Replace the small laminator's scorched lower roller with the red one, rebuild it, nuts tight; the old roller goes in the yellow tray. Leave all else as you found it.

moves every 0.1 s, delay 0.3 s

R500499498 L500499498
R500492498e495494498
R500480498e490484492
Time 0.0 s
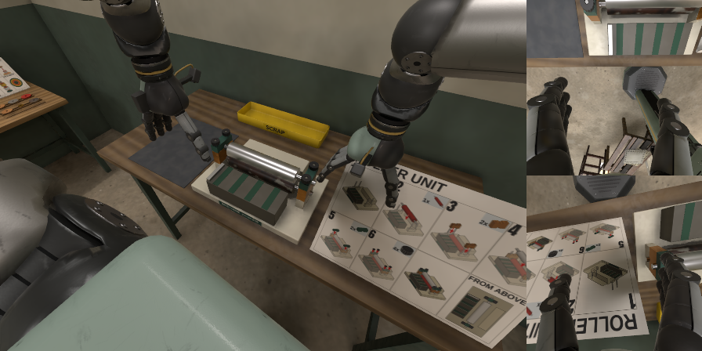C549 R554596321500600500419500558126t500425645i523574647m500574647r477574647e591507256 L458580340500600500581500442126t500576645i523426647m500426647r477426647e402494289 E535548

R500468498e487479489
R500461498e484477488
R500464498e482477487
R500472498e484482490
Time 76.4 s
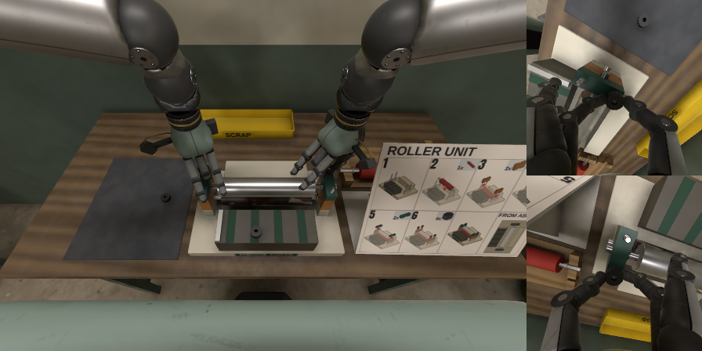C555 R544609325500600500411500454021t500480644i523586642m500518646r477585642e604507291 L468607325500600500450500587021t500521644i523420644m500482646r477416643e404510296 E500555

R500500499500493500500 L500500499500493500500t500501500m500499500
R500499498500521500500t500499500m500501500 L501499499500521500500e503495499
R500499499501543500500t500497500i500502499m500503500r500503498 L500499499500542500500t500503500i500497498m500496500r500497499
R501500499500551500500t500495500m500505500e503507504 L500499498500551500500t500505500i500491495m500495500r500493495
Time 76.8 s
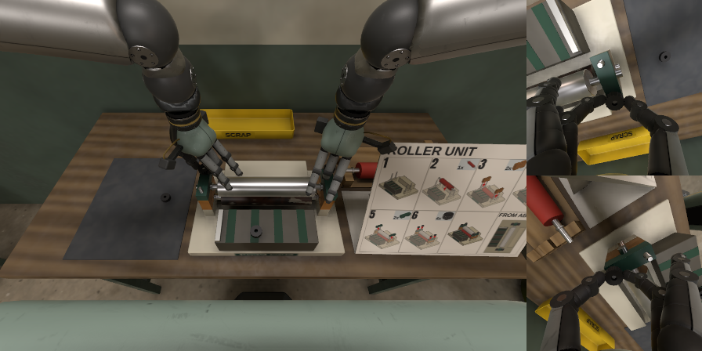C555 R544609325501600500459500409024t500478644i523586642m500520646r477586642e603504290 L468607325500600500407500538025t500523645i523418643m500480646r477415643e403513297 E500555

R500499499500552500500m500504500r500501499 L500499498499553500500t500504500i500487492m500495500r500488492
R500499499500552499500t500498500i500506496r500503498 L500499499500553500500i500487491r500489492e505493498
R500499499500553500500t500499500i500510493m500502500r500510493 L500500499500553500500i500489491r500490492
R500499499500554500500i500508494e502507503 L500499499500554500500i500492493r500494495
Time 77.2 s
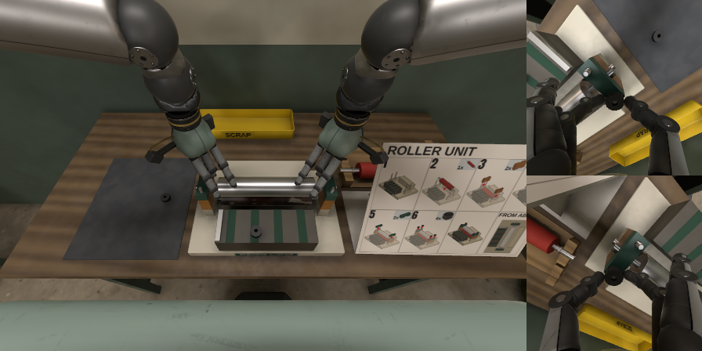C555 R544609325500600500419500442029t500476644i523587641m500522646r477587641e604506291 L468607325500600500438500579030t500525645i523415642m500478646r477413641e403511297 E500555

R500499499500553500500t500499500 L500499499500552500500i500494496m500499500r500496497
R500500499500554499500i500504497r500509492 L499499499500553500500i500497498r500496496e505492497
R500500499500553499500t500501500i500509493m500499500r500508493 L499499499500553500500t500499500i500498499m500501500r500497497
R500499500500553500500t500504500m500496500e501506503 L500499499500554500500t500495500m500504500
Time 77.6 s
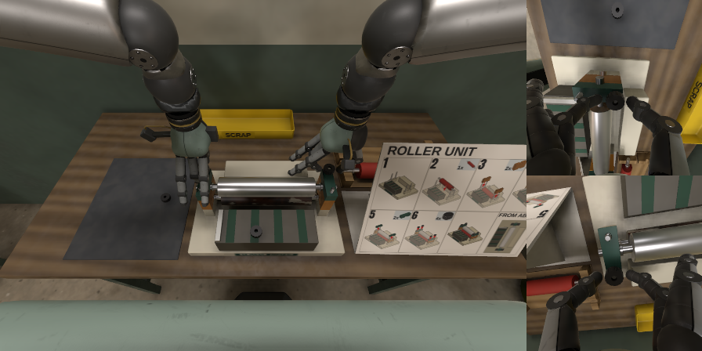C555 R544609325500600500401500517034t500473644i523594636m500525646r477593637e605509292 L468607325500600500514500599035t500527645i523401632m500475646r477402634e405508295 E500555

R500499499500549500500 L500500499500549500500
R500499499500531500500t500504500m500496500r500503497 L500499499500530500500m500504500
Rt500504500m500496500 L499499499500510500500t500500501m500501500
Rt500504499i500501499m500493498r500501499 Lt500495499i500501501m500509498r500501501
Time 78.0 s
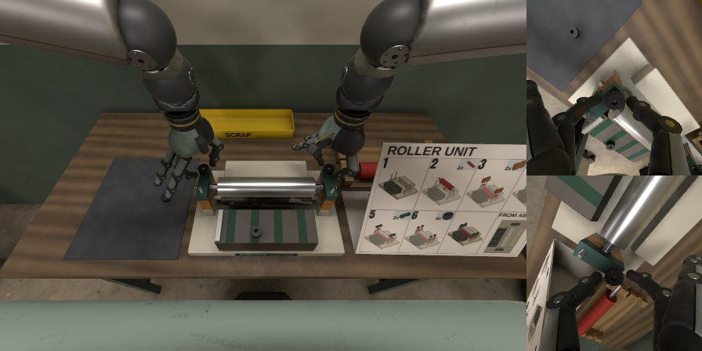C555 R544609325500600500445500583033t500474644i523599632m500525646r477599632e607512293 L468607325500600500581500558034t500526645i523397629m500475646r477398630e406505294 E500555

Rt500511497i500498501m500483494r500499501 L500499499500500500500t500499500i500501500m500501500r500499500
Rt500518493i500495504m500474488r500497503 Lt500497499m500502499
R500499499500496500500t500518493i500494505m500474488r500494504 L500499498500496500500t500491497i500502501m500512496r500504503
R500499498500478500500t500518493i500495504m500475489r500493505 L500500498500477500500t500485495i500503502m500522491r500506505e501502502
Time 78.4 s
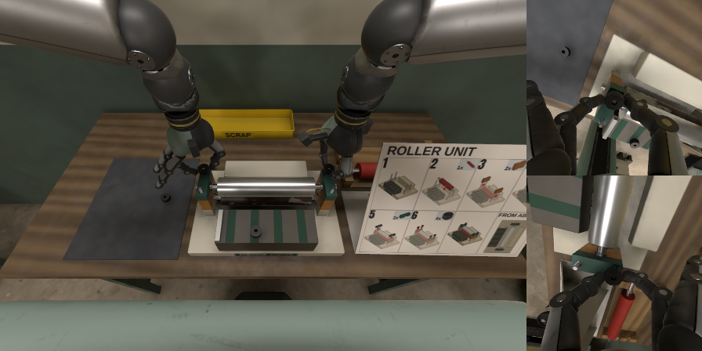C555 R544609325500600499469500595024t500478644i523601631m500520646r477599632e607513293 L468607325500600500594500534026t500523645i523397629m500479646r477398629e406504293 E500555

R499499498500458500500t500516494i500496503m500478490r500493505e495493499 L500500499500458500500t500482493i500504503m500526489r500507506
R499499499500449500500t500515495m500479492r500493504 L500499498500449500500i500504503r500505504
R499499499500447501500t500513495i500497502m500480492r500493504 L500499498501447500500t500485494i500503502m500522491r500504503
R500499498500446501500t500513496m500482493r500494504e497493498 L500499499501447500500t500487495i500502501m500519492r500504503e499507504
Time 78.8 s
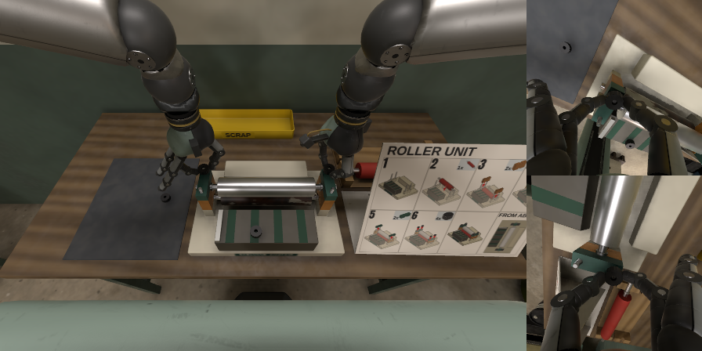C555 R544609325500600499456501590020t500480644i523593637m500517645r477593637e607513293 L468607325500600500588500548021t500521644i523404635m500482645r477403634e406504294 E500555

R500499498501446501500t500512496m500483494r500493504 L500499499500446500500t500488496m500517494
R500499498501447500500t500511496i500499500m500484494 L500499499500447500500t500489496i500499499m500516494
R500499498500446500500i500499501r500498501e494493499 L500499499500446500500m500515495r500502501e499506504
R500499498500446500500t500509497i500498501m500486495r500499500 L500499498501446500500t500490497m500514495
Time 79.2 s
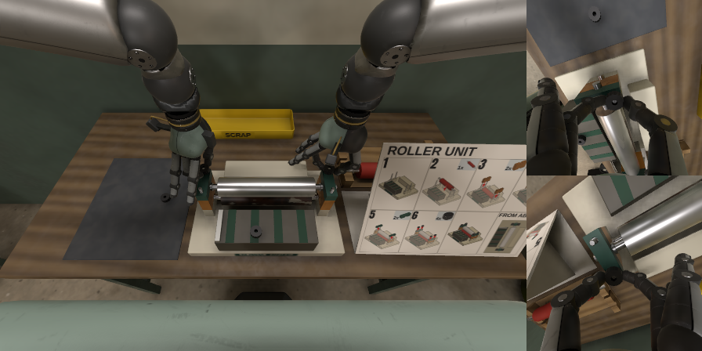C555 R544609325500600499405500532021t500480644i523589640m500518645r477586641e605509292 L468607325500600500528500596021t500520644i523412641m500482645r477408638e405507295 E500555

R500499498500448500500t500507498i500497502m500489497r500499500e495493498 L500499498501447500500t500493498i500496498m500510497
R500499498500446500500t500502499i500499500m500496499r500499500 L501499498500446500500t500497499i500498499m500504499r500499499
R500499498500450500500t500499500i500501499m500501500e495494498 L500499499500451500500t500500499i500499500m500499500r500499500e500506503
R500500499500469501500r500501500 L500500499500470500500t500500499r500500501
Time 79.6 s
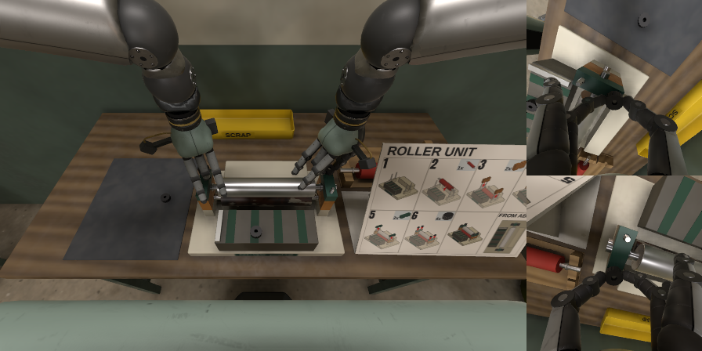C555 R544609325500600500411500454021t500480644i523588641m500518646r477581644e604507291 L468607325500600500451500587021t500521644i523416643m500482646r477412640e404510296 E500555

R500500499500493500500m500501500 L500500498500492500500t500501500m500499500
R500499499500521500500t500499500m500501500 L500500498500521500500i500502501r500499500
R500499499500542500500t500497500m500503500e502505503 L500499498500543500500t500503500i500498499m500497500r500497498e503494499
R500500499500552499500t500495500m500504500 L500499499500551500500t500505500i500497498m500496500
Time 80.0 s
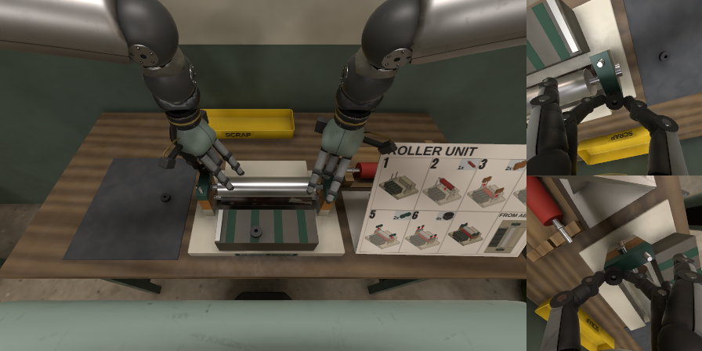C555 R544608325500600500459500409024t500478645i523587641m500519646r477581644e603504290 L468607325500600500407500538024t500522644i523415642m500480646r477410640e403512297 E500555

R500499499500554499500t500496500 L501499499500553500500t500504500m500496500
R500499499500553500500i500507495m500503500r500510494e503507503 L500499499500553500500t500502500i500499499e504493498
R500499499500553500500i500511492r500516490 L499499499500553500500i500491494m500498500r500495496
R500500499500554499500i500512491m500502500r500516489 L500499499500554500500i500491494m500498500r500495496
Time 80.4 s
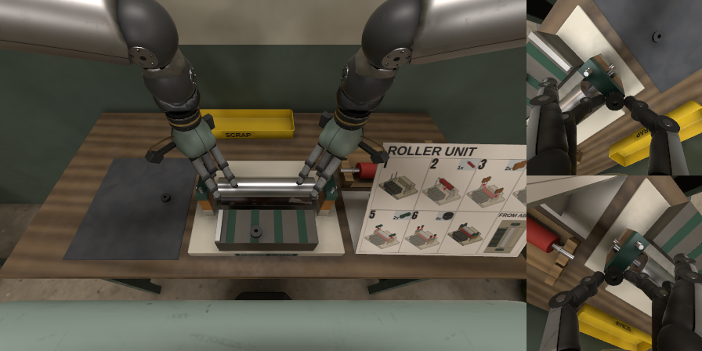C555 R544609325500600500419500441029t500476645i523588640m500522646r477581644e604506291 L468607325500600500438500578029t500525645i523413641m500478646r477409639e403511297 E500555

R500500499500553499500i500509493r500510492e501506504 L500499499500553500500t500501500i500486490e505493498
R500499499500553499500r500505496 L500499499500554500500i500492494r500496497
R500499499500553500500t500501500i500503497m500499500r500507494 L499499499500553500500t500499500i500490492m500501500r500491492
R500499500501553500500t500504500m500496500e503507502 L500499499500553500500t500495500m500504500e505493498
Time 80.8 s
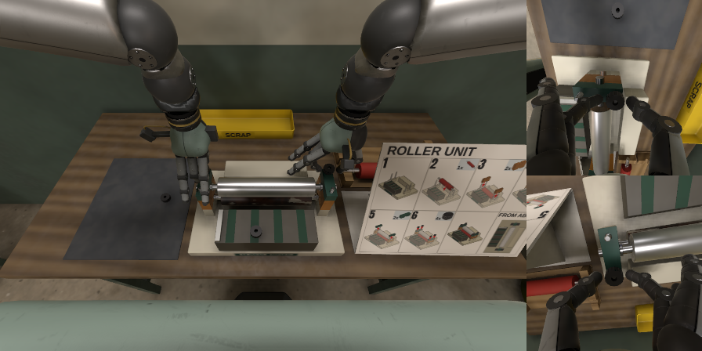C555 R544609325500600500401500517034t500473645i523597634m500525646r477595636e605509292 L468607325500600500513500599034t500527645i523410639m500475646r477407637e404508296 E500555

R501499500500550500500 L500500499500550500500
R500499499500531500500t500504500m500496500 L500499499500530500500m500504500
Rt500500501m500499500 L499499499500511500500t500499500m500501500
Rt500505499i500499501m500492498r500500499 Lt500495499i500499499m500507498r500496497
